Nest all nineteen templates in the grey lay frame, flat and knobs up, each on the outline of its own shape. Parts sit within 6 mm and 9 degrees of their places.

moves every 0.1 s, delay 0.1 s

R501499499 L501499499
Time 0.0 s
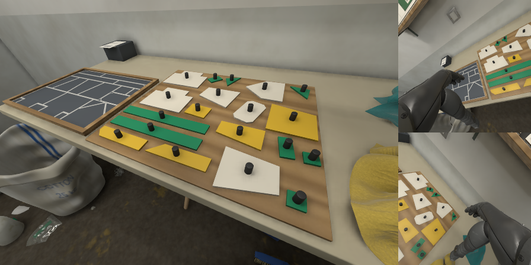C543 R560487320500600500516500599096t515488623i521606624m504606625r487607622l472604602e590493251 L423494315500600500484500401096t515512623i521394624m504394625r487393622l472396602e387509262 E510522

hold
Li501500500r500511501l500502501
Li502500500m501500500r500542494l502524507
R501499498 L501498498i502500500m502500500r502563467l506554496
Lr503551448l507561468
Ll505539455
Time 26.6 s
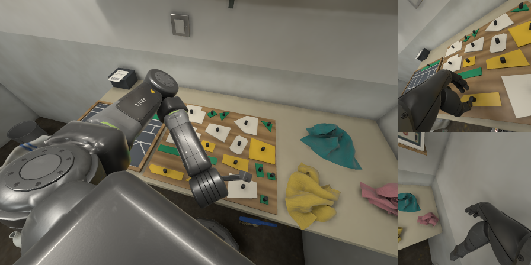C552 R649496248500600501589500546096t515488623i521606624m504606625r487607622l472604602e618509189 L507638310500600501517501401026t515473624i524432626m506432625r490460566l479461559e472573349 E533552

hold
hold
L500500500
hold
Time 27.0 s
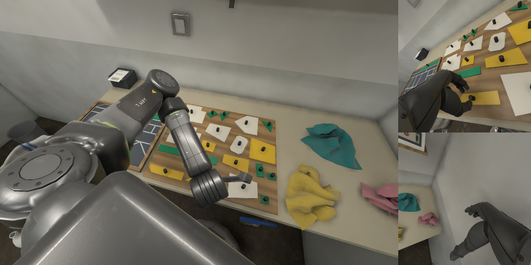C552 R649496248500600500589500546096t515488623i521606624m504606625r487607622l472604602e618508189 L508638310500600500516500401026t515473624i524432626m506432625r490460566l479461559e473573349 E533552

L500504499t500496500i500506500m500504500
L498512499
L497517499t500496500i500506499m500504500
L497516500t500496500i500506499m500504500
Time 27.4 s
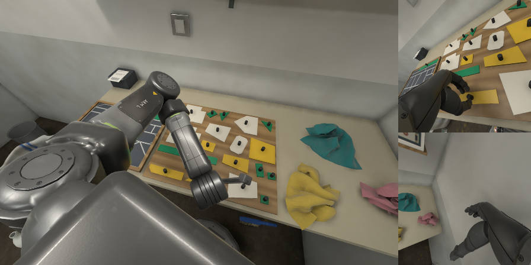C552 R649496248500600501589500546096t515488623i521606624m504606625r487607622l472604602e618508189 L507642310500600500516500401017t515470624i524438625m506436625r490460566l479461559e473575348 E533552

L499509500i500505500m500504500
L499504500t500496500m500504500
L500501500t500496500i500504500m500505500
Lt500496500i500506500m500505500
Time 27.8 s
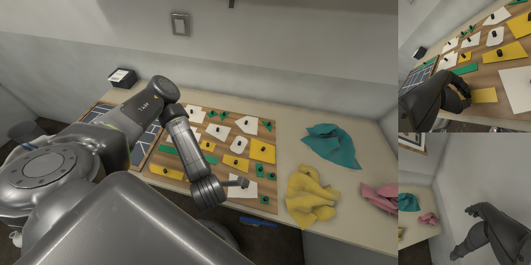C552 R649496248500600500589500546096t515488623i521606624m504606625r487607622l472604602e618508189 L507645309500600500516500401009t515466624i524443626m506441625r490460566l479461559e473577348 E533552

Lt500501500i500501500m500505500
Lt500497499i499502499m500501499
Lt501491497i499503498m500502498r500500499l500500499
L499499501t501487496i499505498m499503498r500500497l500500497
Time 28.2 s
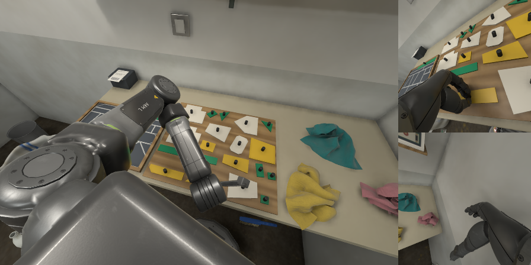C552 R649496248500600500589500546096t515488623i521606624m504606625r487607622l472604602e618508189 L507645309500600500516500401007t515466624i524444626m507443625r490460566l479461559e473577348 E533552

L499495501t501489497
L499489501r500500497
L496481506m500505498r500500497l501499498e496484505
L492472515l501499498
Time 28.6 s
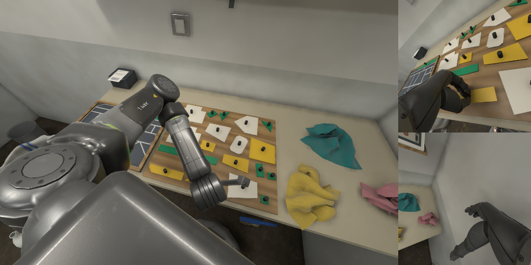C552 R649496248500600500589500546096t515488623i521606624m504606625r487607622l472604602e618508189 L507641310500600500516500401005t515464624i524444625m506443625r491460562l479460556e472575348 E533552

L484471532r500500497l501499498
L475481549r500500497l500500498
L467492562e414459503
L463498566r499499498l500500498e411465491
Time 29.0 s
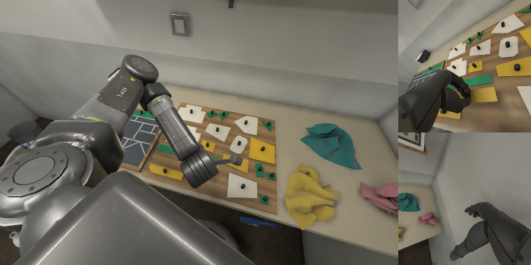C552 R649496248500600500589500546096t515488623i521606624m504606625r487607622l472604602e618508189 L499634326500600500516500401005t515464624i524444625m506443625r491460559l479460553e450560352 E533552

L463499566t501490497i498506498r499499498e412478480
L462499564501500500500t501488496i498507497m500506497l500499498e416491471
L460499562t502487496i498508497r500499499e424501464
L458498561l500499499
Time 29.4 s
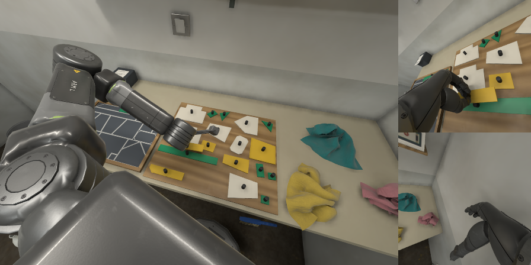C552 R649496248500600500589500546096t515488623i521606624m504606625r487607622l472604602e619509189 L485634350500600500516500401005t515464624i524445625m506443625r490459557l478459551e419555342 E533552

L456499559r500498499
L454499557502500499500
L452500553
L451499549
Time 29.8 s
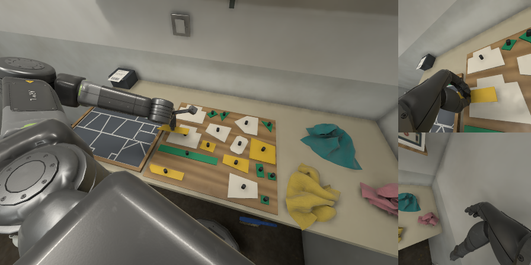C552 R649496248500600500589500546096t515488623i521606624m504606625r487607622l472604602e619509189 L466634374501600501516501401005t515464624i524445625m506443625r490457556l478458551e401554329 E533552

L449499546
L446499543
L443499540
L441499537
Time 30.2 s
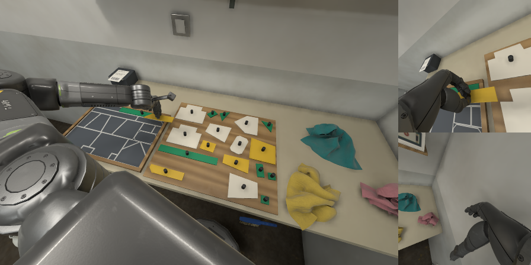C552 R649496248500600500589500546096t515488623i521606624m504606625r487607622l472604602e619509189 L448634388501600501516501401005t515464624i524445625m506443625r490457556l478458551e393554319 E533552

L439499534501501500500
L437499531e490502484
L435499529e492503486
L432499527e495502490
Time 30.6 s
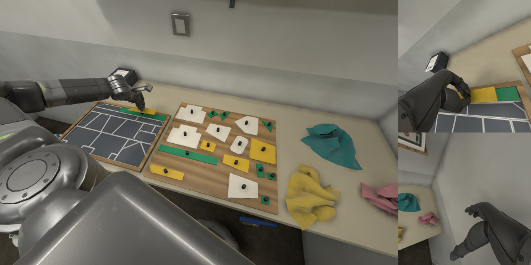C552 R649496248500600500589500546096t515488623i521606624m504606625r487607622l472604602e619508189 L424633400501600501515501401005t515464624i524445625m506443625r490457556l478458551e389554313 E533552

L430499524501500500500e497501494
L428498522e499500499
L431499520e503501504
L437500518
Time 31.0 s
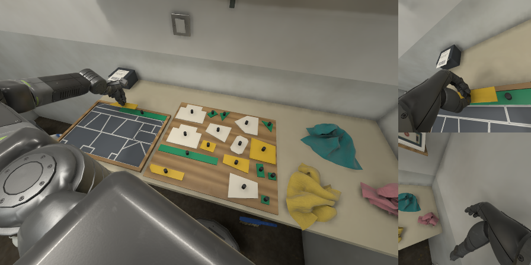C552 R649496248500600500589499546096t515488623i521606624m504606625r487607622l472604602e619508189 L397634409501600502515501401005t515464624i524445625m506443625r490457556l478458551e389555313 E533552

L445502515
L455508512
L467515509501500500500
L480517506
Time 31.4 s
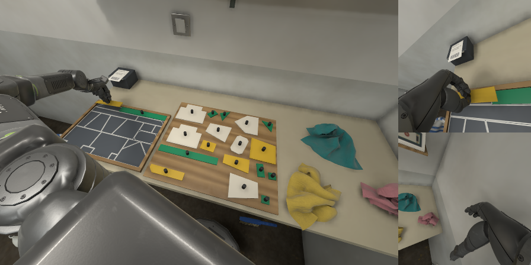C552 R649496248500600500589499546096t515488623i521606624m504606625r487607622l472604602e619508189 L379637413502600502515502401005t515464624i524445625m506443625r490457556l478458551e394555319 E533552

L490515503501500501500
L498509501
hold
hold
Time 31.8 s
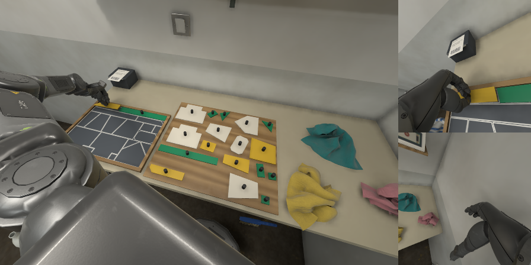C552 R649496248500600500589499546096t515488623i521606624m504606625r487607622l472604602e619508189 L376641414501600503515503401005t515464624i524445625m506443625r490457556l478458551e396557323 E533552

hold
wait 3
L502498500
L503498500
hold
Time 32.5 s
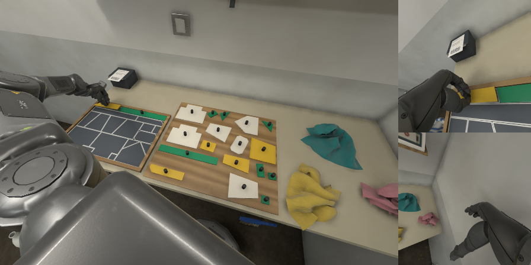C552 R649496248500600500589499546096t515488623i521606624m504606625r487607622l472604602e619508189 L376641414501600503515503401005t515464624i524445625m506443625r490457556l478458551e396556323 E533552

hold
hold
L501500500501502500500
L500502500502503499500
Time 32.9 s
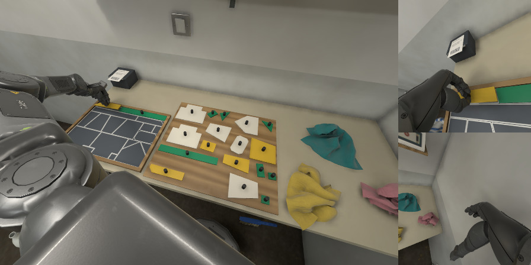C552 R649496248500600500589499546096t515488623i521606624m504606625r487607622l472604602e619508189 L377641414501600503515503401005t515464624i524445625m506443625r490457556l478458551e396557323 E533552

L500504500
L501506500501501500500
L502505500
L502504501
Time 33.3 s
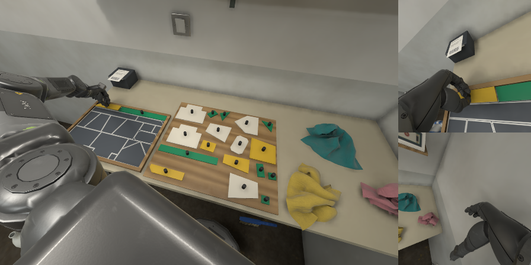C552 R649496248500600500589499546096t515488623i521606624m504606625r487607622l472604602e619508189 L377644414502600505512504401005t515464624i524445625m506443625r490457556l478458551e397558324 E533552

hold
L502500501
hold
hold
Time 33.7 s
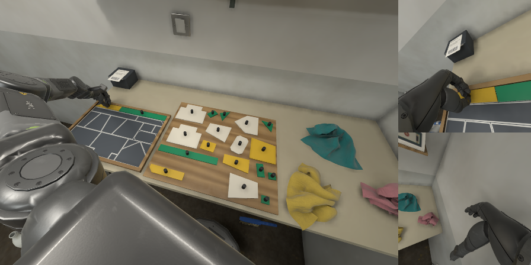C552 R649496248500600500589499546096t515488623i521606624m504606625r487607622l472604602e619508189 L377644415502600505512505401005t515464624i524445625m506443625r490457556l478458551e398558324 E533552

hold
L501500500t500494498i499503499m500503499
Lt500501500i500501500m500501500
Li500499500m500499500
Lt500501500i500498500m500498500
Lt500502500i500497500m500497500
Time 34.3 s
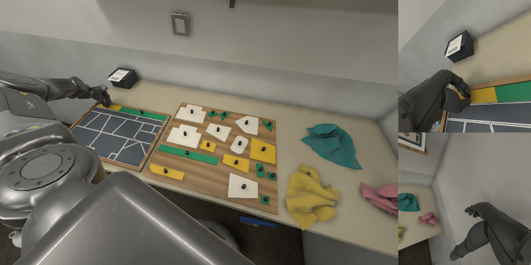C552 R649496248500600500589499546096t515488623i521606624m504606625r487607622l472604602e619508189 L377644415502600505512504401008t515466624i524443626m506442625r490457556l478458551e398558325 E533552

Lt500503500i500497500m500497500
L502494499t500508500i500490500m500491500r500501504l500501503
L504487498t500506500m500493500
L509482494500499500500i500494500r500502507l501502506
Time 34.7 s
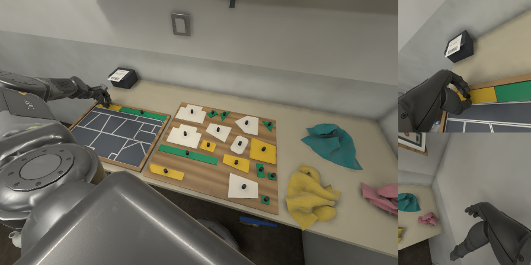C552 R649496248500600500589500546096t515488623i521606624m504606625r487607622l472604602e619508189 L377642414501600505512504401024t515473624i524433626m507433625r490458559l478459554e397557323 E533552

L516482490l500501503
L520483487500498500500t500501500r500499503l500500503
Re500500500 L522483486500498500500r500500502l500500502e484494476
L529488481499497500500r500500502
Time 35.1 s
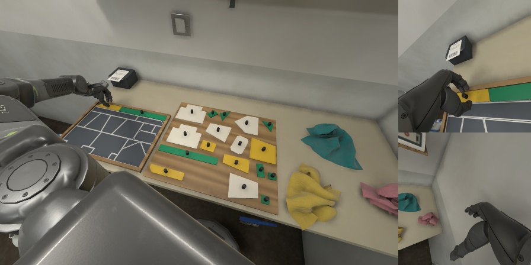C552 R649496248500600500589499546096t515488623i521606624m504606625r487607622l472604602e619508189 L384637410502600505514505401025t515473624i524433626m507433625r490459564l478460557e390555314 E533552

L537493475499496500500
L546496471499495500500r500501501l500500501
L554497466499495500500r500501501
L561498462499494500500
